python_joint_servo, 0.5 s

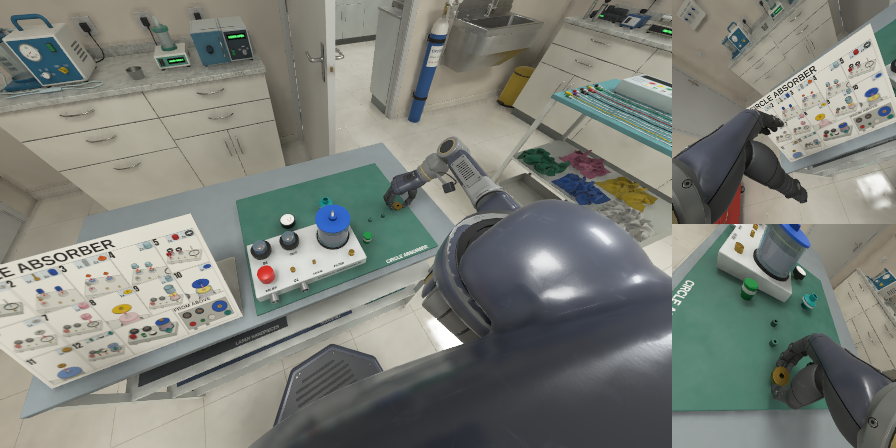R joints 78 63 -76 53 97 -84 -91, 433 -488 28, 0 0 -100, 49 87 0, 26, tips 15 26 124, 24 67 126, 6 67 125, -10 40 62, -21 40 56. L joints -91 -67 146 124 83 -114 16, 319 369 309, 0 0 -100, -100 0 0, 96, tips 15 12 123, 21 -106 124, 4 -106 125, -13 -107 122, -28 -104 102. Torso joints 557. Base. Head -30 54. Camera 96 -37 629, 51 -30 -81, -50 -86 0
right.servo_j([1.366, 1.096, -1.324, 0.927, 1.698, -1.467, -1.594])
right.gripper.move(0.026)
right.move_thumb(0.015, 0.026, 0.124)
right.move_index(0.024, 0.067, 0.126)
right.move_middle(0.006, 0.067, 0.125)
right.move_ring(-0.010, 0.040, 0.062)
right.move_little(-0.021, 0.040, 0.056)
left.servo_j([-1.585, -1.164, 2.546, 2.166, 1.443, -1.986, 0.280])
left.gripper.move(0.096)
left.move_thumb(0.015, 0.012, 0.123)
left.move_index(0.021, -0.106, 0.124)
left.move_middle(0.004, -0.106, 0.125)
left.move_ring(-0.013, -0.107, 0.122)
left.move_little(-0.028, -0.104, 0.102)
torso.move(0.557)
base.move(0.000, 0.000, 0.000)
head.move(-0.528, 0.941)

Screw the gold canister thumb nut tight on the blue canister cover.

right.servo_j([1.370, 1.174, -1.313, 1.135, 1.748, -1.587, -1.515])
right.gripper.move(0.011)
right.move_thumb(0.016, 0.037, 0.122)
right.move_index(0.023, 0.060, 0.124)
right.move_middle(0.006, 0.063, 0.124)
right.move_ring(-0.010, 0.040, 0.058)
right.move_little(-0.021, 0.041, 0.052)
left.servo_j([-1.584, -1.160, 2.543, 2.167, 1.439, -1.985, 0.277])
torso.move(0.558)
